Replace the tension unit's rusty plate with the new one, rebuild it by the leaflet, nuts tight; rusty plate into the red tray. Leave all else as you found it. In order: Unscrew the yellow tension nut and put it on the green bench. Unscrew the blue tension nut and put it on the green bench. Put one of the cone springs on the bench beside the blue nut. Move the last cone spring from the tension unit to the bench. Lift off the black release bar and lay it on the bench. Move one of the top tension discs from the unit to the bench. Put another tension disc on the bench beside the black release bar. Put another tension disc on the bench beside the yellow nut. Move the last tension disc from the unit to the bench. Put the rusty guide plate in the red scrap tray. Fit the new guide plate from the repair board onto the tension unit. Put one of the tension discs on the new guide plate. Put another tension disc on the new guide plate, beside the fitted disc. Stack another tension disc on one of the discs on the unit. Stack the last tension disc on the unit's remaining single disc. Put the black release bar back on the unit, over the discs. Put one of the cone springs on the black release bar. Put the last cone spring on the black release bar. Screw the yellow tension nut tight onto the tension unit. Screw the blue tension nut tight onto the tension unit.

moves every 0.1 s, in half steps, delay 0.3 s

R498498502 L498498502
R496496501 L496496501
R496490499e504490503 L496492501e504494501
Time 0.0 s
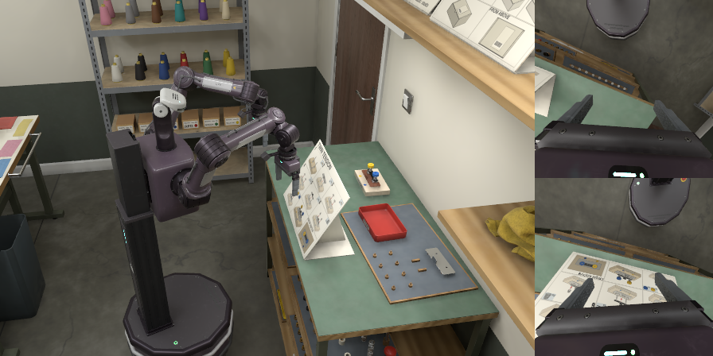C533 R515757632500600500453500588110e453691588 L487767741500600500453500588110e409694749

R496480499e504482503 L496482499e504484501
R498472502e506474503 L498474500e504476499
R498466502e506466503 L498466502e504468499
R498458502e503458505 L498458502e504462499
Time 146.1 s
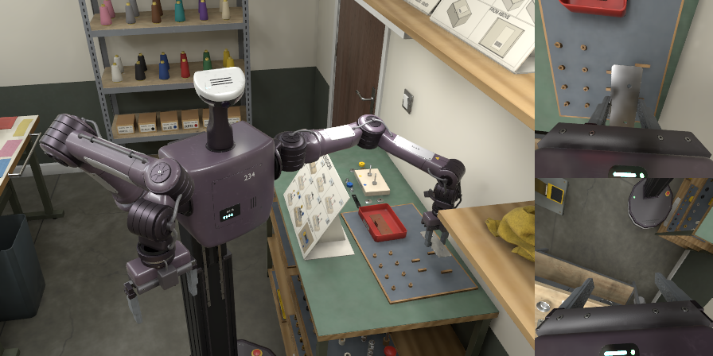C533 R447685422500600500580500560110e394620477 L641778574500600500598500521047e579685608

B491505530
B490506538
B488507544
L498498499 B485507550
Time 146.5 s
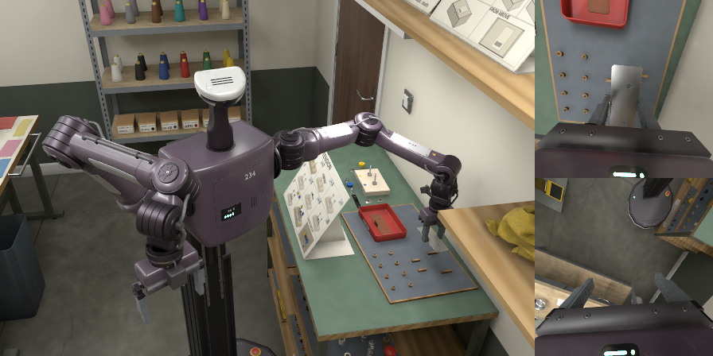C533 R453686424500600500577500564110e398620476 L639778586500600500597500526047e575685619

B483508556
B482509562
B481510567
B480510571
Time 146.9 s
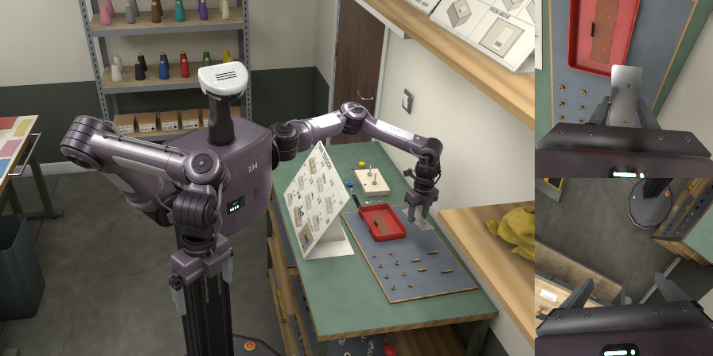C533 R471686431500600500567500574110e409620475 L632778618500600500592500539047e562685643

B479510574
B478511577
B477511579
B476511581
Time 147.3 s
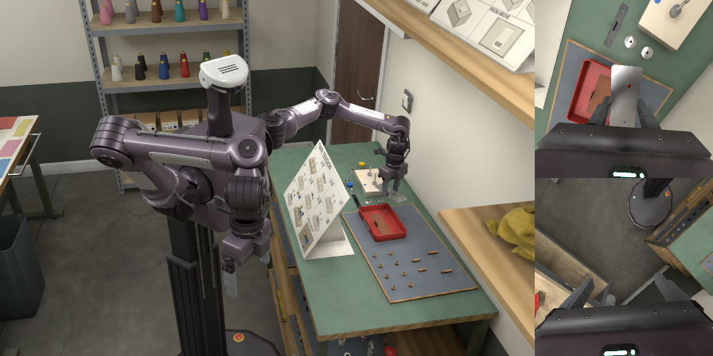C533 R494685447500600500550500587110e425620476 L612778663500600500582500558047e538685673

B476512582
B477512582
B477511581
B477511580
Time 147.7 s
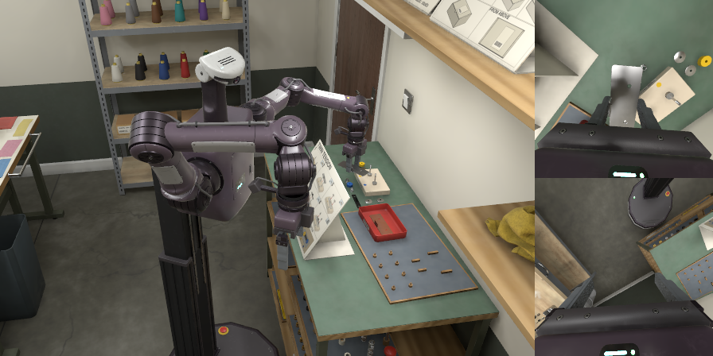C533 R514685466500600500531500595110e438620480 L583778703500600500568500574047e513685694

B477511578
B478510575
B480510571
B481510566
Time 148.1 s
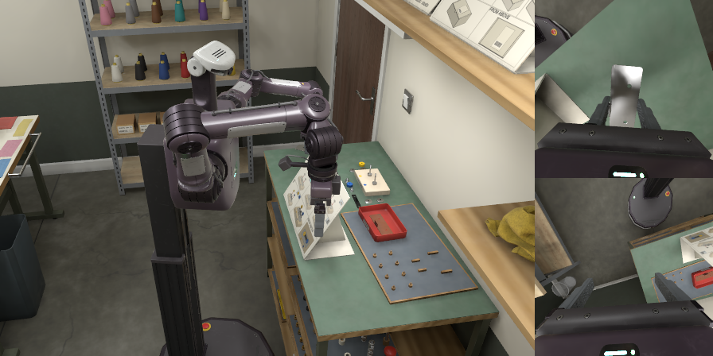C533 R532685498500600500503500600110e458620491 L533778745500600500544500590047e463685719

B482509561
B484508557
B486507551
B488507544
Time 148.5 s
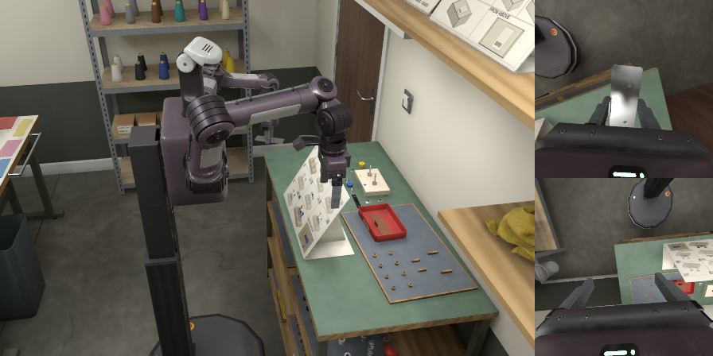C533 R540685525500600500481500598110e469620502 L488778766500600500524500597047e427685726

B489506537
B491505531
B494503523
B496502515
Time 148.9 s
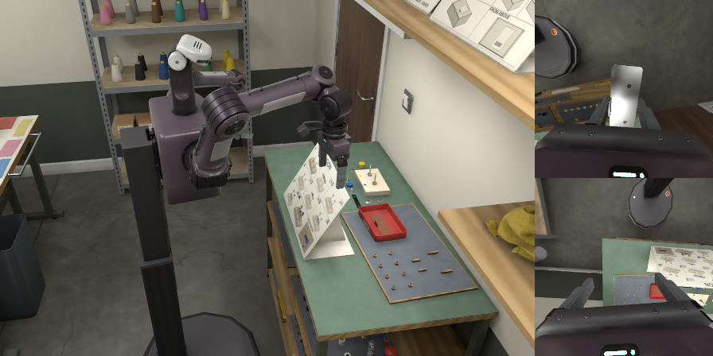C533 R542685543500600500468500595110e474620509 L458778774500600500511500599047e407685726

B498501508
B500502499
B503505488
R498500498 B505511476
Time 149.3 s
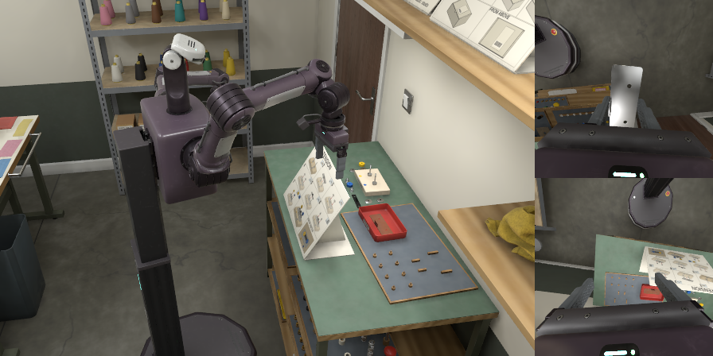C533 R542685552500600500461500592110e477620514 L441778777500600500503500600047e394685725

B508516465
B511521456
B513525447
B515528439
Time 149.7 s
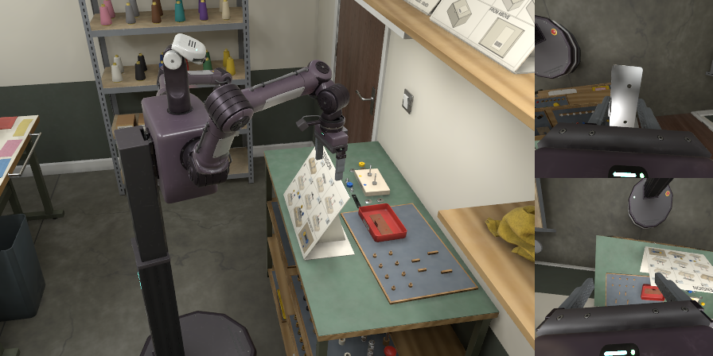C533 R541686550500600500464500593110e474620514 L447778778500600500506500600047e398685729

B517530432
B518532428
B519534424
B519535423
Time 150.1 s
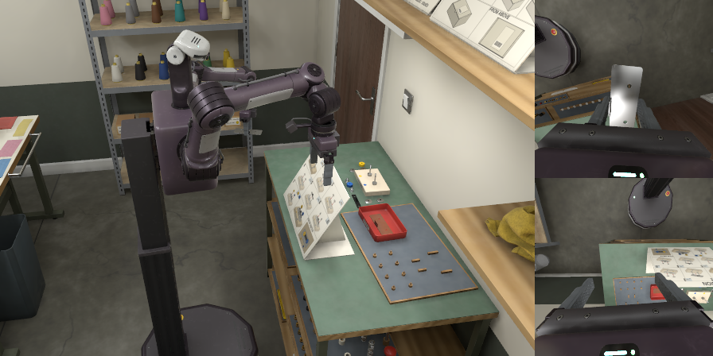C533 R534685544500600500480500598110e462620518 L477778784500600500522500597047e421686742

B519534424
B518533427
B518531431
B516529436
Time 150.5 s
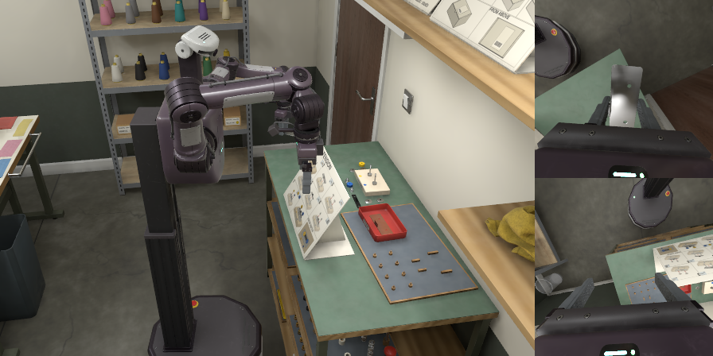C533 R520686534500600500505500600110e442620529 L527778781500600500547500588047e467686755

B514526443
B511522452
B509517462
B506512473
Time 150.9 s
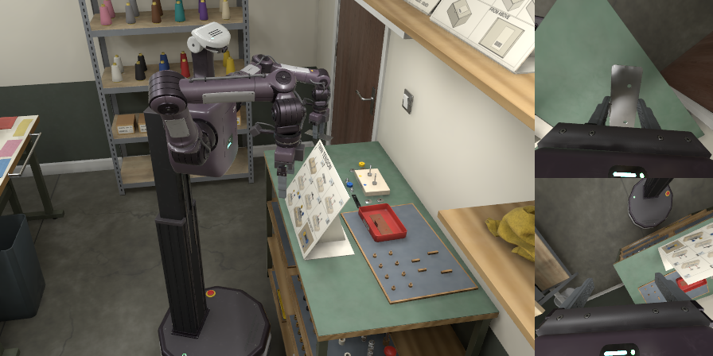C533 R508686529500600500526500597110e431620540 L566778769500600500564500577047e500685757

B504507484
hold
hold
hold
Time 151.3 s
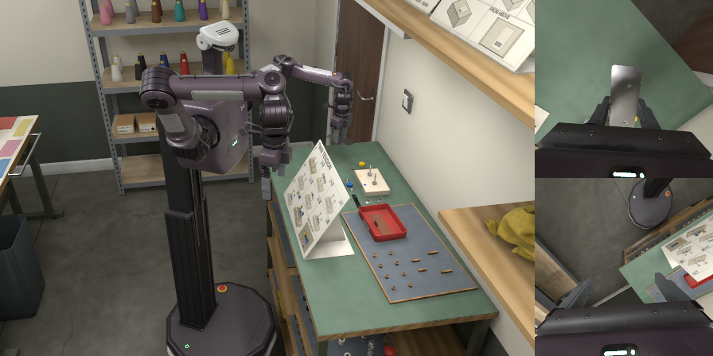C533 R502685528500600500535500593110e427620545 L583778761500600500571500570047e513685756

hold
hold
hold
hold
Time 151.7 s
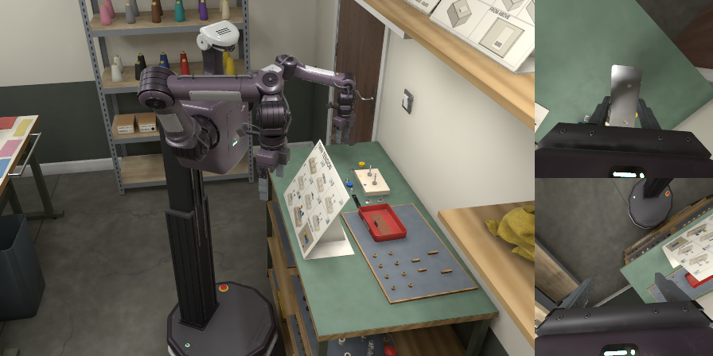C533 R500686528500600500536500593110e427620546 L585778759500600500572500569047e515685756

hold
hold
hold
L510496474500508500500
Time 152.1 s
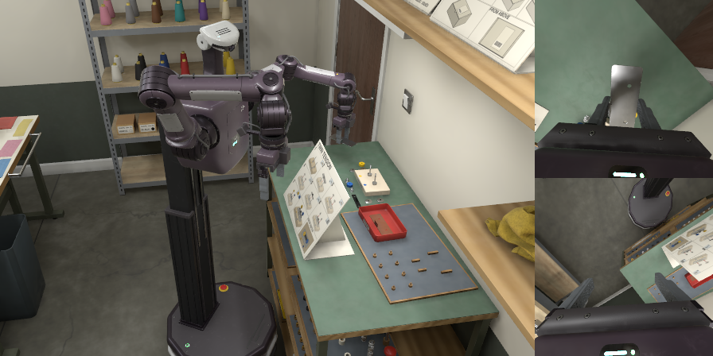C533 R501686528500600500536500593110e427620546 L585778760500600500572500569047e515685755

L525498446500518500500
L537498423500526500500
L544496409500528500500
L548496404502530499500
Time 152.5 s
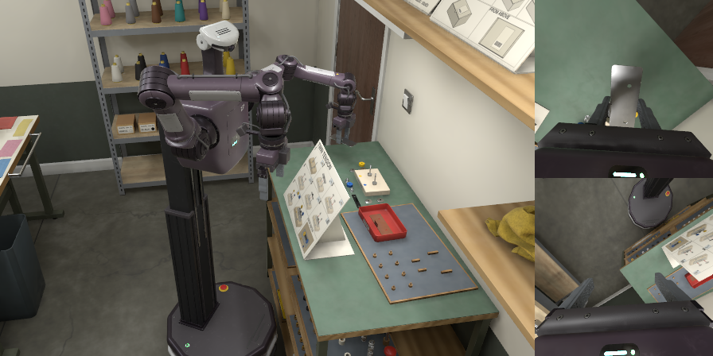C533 R501685528500600500536500593110e427620546 L587778756500600500575500566047e518686754

L546496405502532499500
L546496405499532498500
L546496405499530498500
L546504408500530500500
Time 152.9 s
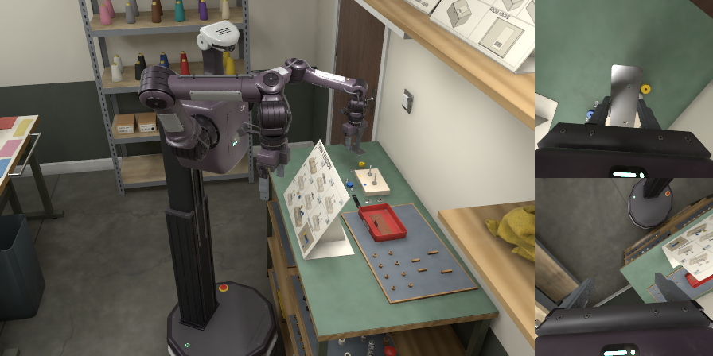C533 R501686528500600500536500593110e427620546 L597778736500600500588500548047e529687745

L543512413500530500500
L529524437502528499500e539510437
L513530466500522497500e522508461
L503522487499512498500
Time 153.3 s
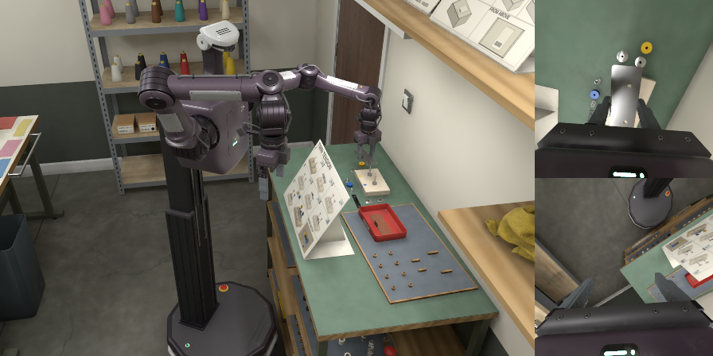C533 R501685528500600500536500593110e427620546 L608779716500600500597500526047e540689730

L497512500
L496504501
hold
hold
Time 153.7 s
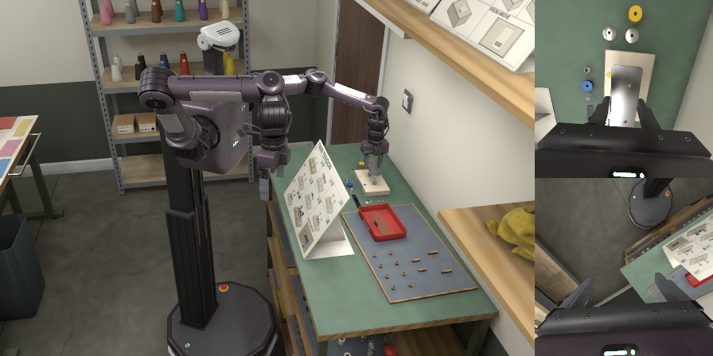C533 R501686527500600500536500593110e426620546 L611785709500600500599500513047e543690726

hold
hold
L496498501
L496500501500502500500
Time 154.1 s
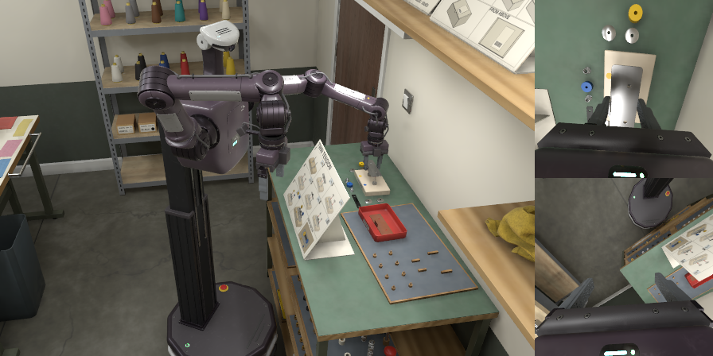C533 R501686528500600500536500593110e426620546 L611786709500600500599500513047e543691725

L497504500
L497508500
L497510500
L497510500
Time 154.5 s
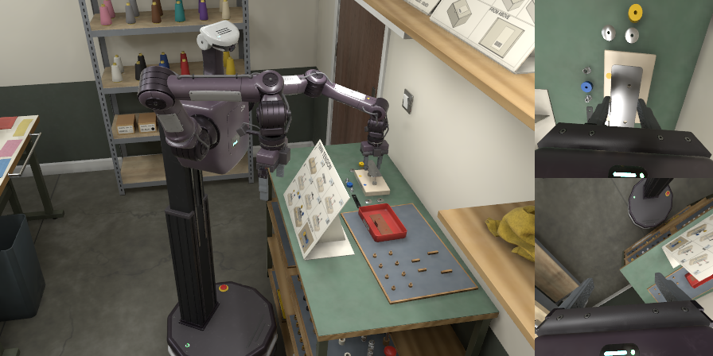C533 R501686528500600500536500593110e426620546 L611786709500600500599500512047e543691725

L497508500
L496506498
L496506498
L497508500
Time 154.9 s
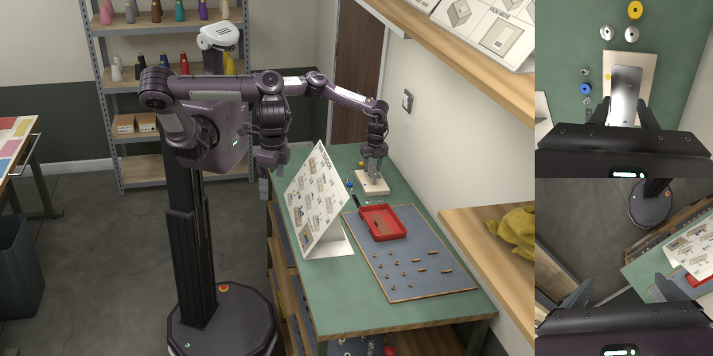C533 R501686528500600500536500593110e426620546 L611789709500600500599500512047e544692724

L497508500
L496508498
L496508498
L497508500
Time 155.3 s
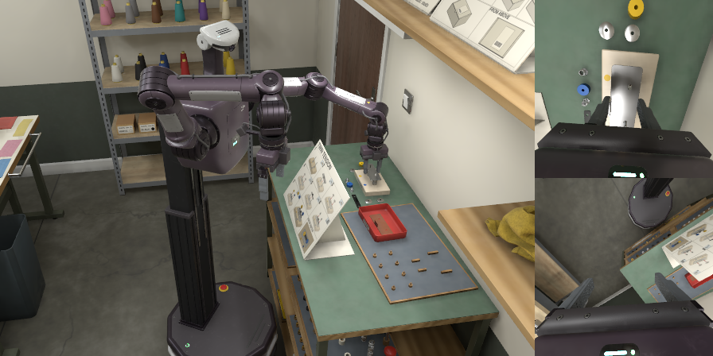C533 R501686528500600500536500593110e426620546 L611791709500600500599500512047e544694723

L497508500
L496508498
L496508498
L497508500
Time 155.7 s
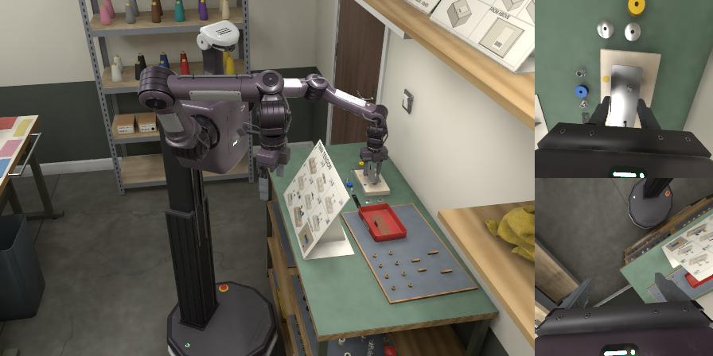C533 R501686528500600500536500593110e426620546 L611794709500600500599500512047e544695722

L497508500
L496508498
L496508498
L496506498
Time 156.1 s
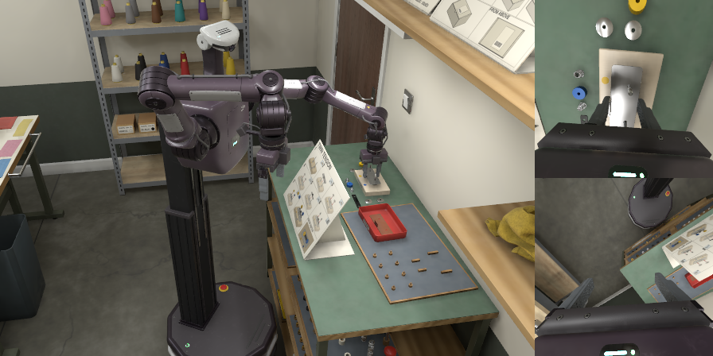C533 R501686528500600500536500593110e426620546 L611797709500600500599500512047e544697721

L497502500
hold
hold
hold
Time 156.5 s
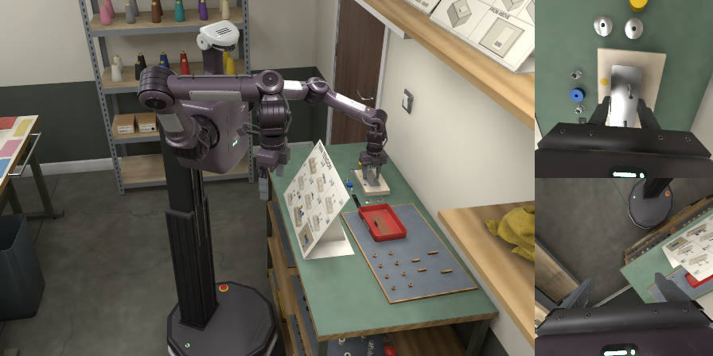C533 R501686528500600500536500593110e426620546 L611799709500600500599500512047e544698720

L496500498500500500513
hold
hold
hold
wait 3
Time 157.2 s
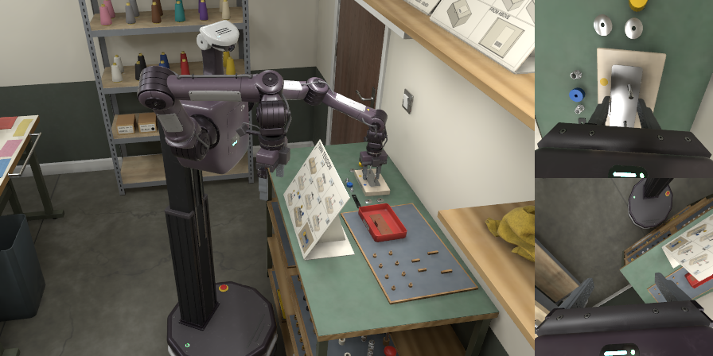C533 R501686528500600500536500593110e426620546 L611799709500600500599500512047e545698720

L496496501
hold
hold
hold
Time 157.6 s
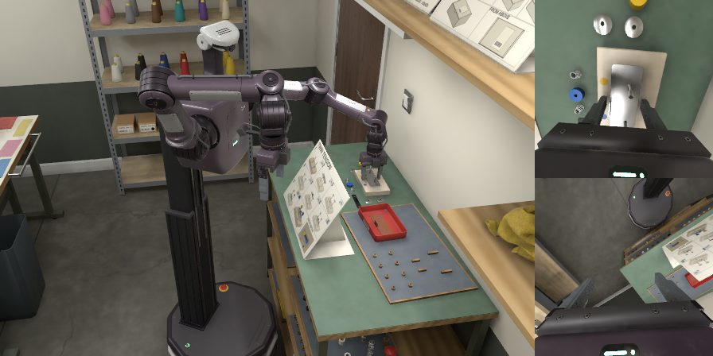C533 R501686528500600500536500593110e426620546 L611799709500600500599500512060e545698720

L497498500
L497494500
L497474500
L496448501
L494432499
L495428494500500500480
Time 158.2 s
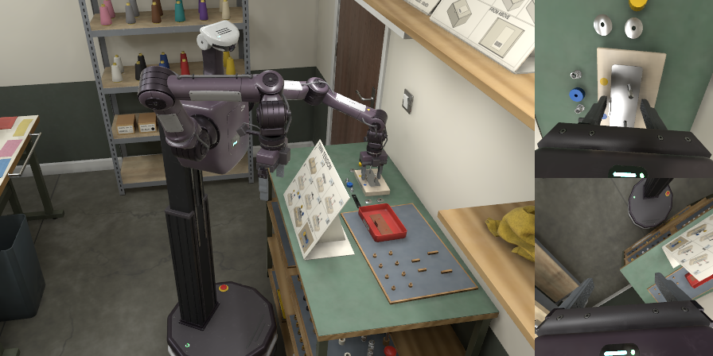C533 R501686528500600500536500593110e426620546 L612797709500600500599500512060e544697721

L500444474
L505466449
L512484420
L514496403e531492428
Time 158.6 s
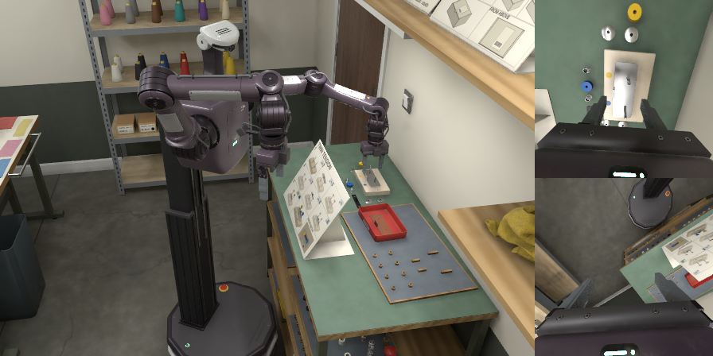C533 R501685528500600500536500593110e426620546 L611784708500600500599500512060e543691725

L514510398e530498413
L513522406
L506550435
L500568466
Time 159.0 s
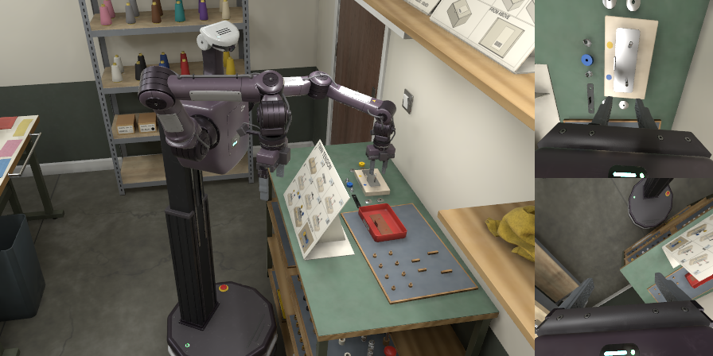C533 R501686528500600500536500593110e427620546 L615782690500600500599500512040e547689716

L498554488
L496528498
hold
L496500501
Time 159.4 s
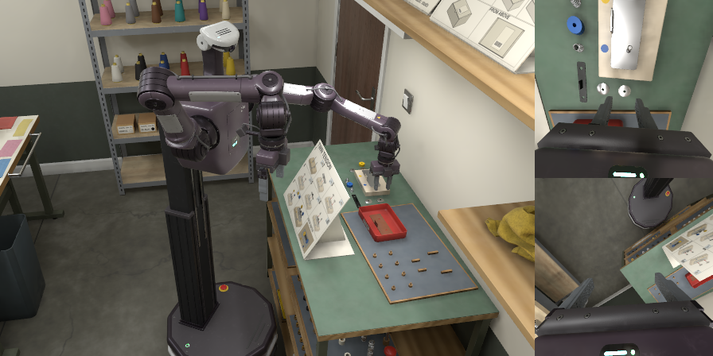C533 R501686527500600500536500593110e426620546 L617794678500600500599500512040e550697697

hold
hold
hold
hold
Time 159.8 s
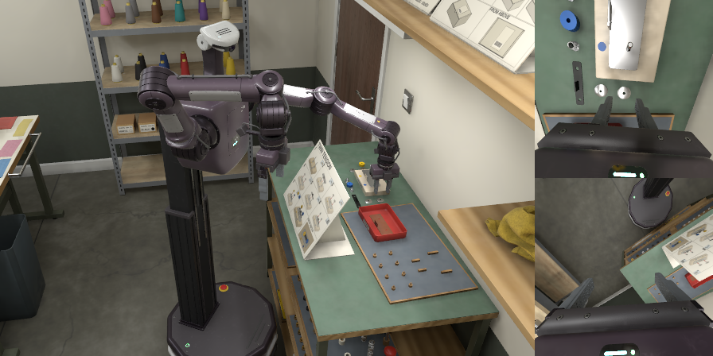C533 R501686528500600500536500593110e426620546 L617796678500600500599500512040e550698697

L493498504
hold
hold
L494498502
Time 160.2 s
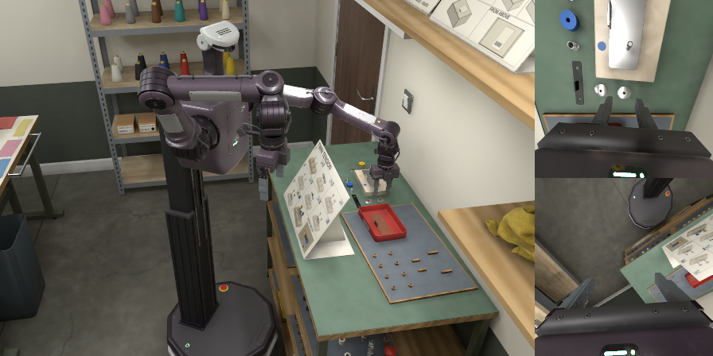C533 R501686527500600500536500593110e426620546 L617796677500600500599500512040e550698697

hold
hold
L496518501
L496538501
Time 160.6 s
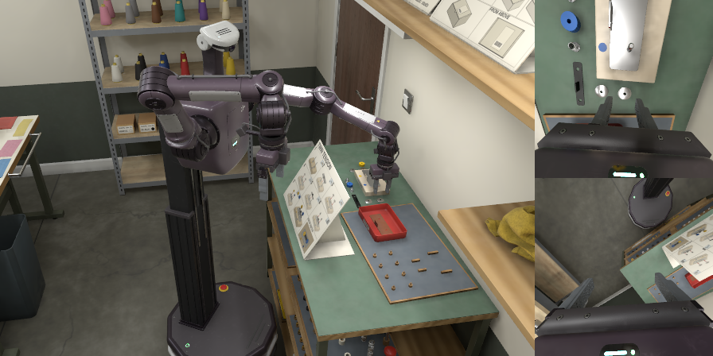C533 R501686527500600500536500593110e426620546 L617796678500600500599500512040e550698698

L496544501
L496538501
L494524499
L493510501
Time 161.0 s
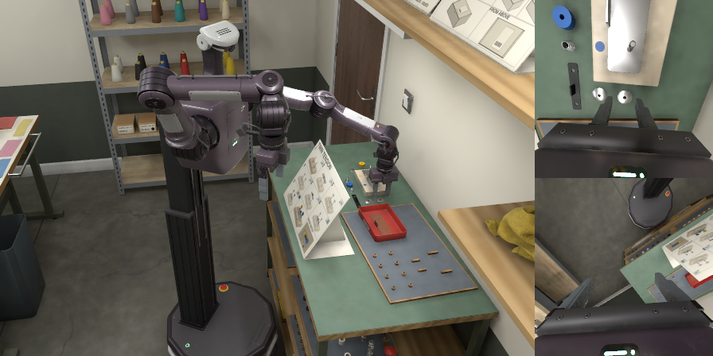C533 R501686528500600500536500593110e426620546 L617801678500600500599500512040e550701694

hold
hold
L494498502502500499477
hold
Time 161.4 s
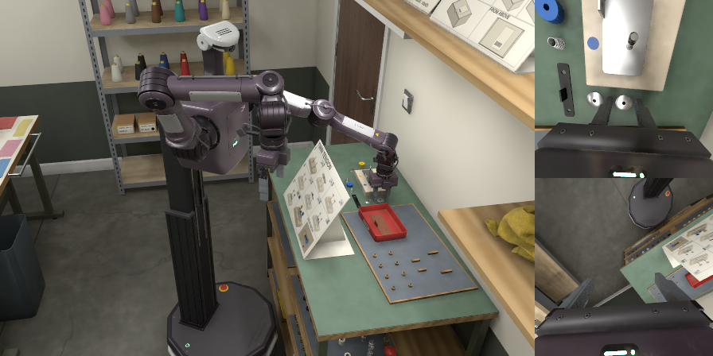C533 R501686527500600500536500593110e426620546 L617806678500600500599500512040e548707686

L493496501500500500500
L491496502
hold
hold
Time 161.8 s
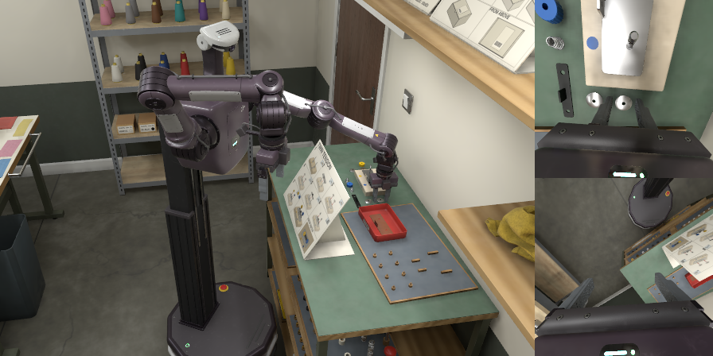C533 R501686527500600500536500593110e426620546 L617807678500600500599500512037e548707685

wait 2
L493496501
hold
L491496502
hold
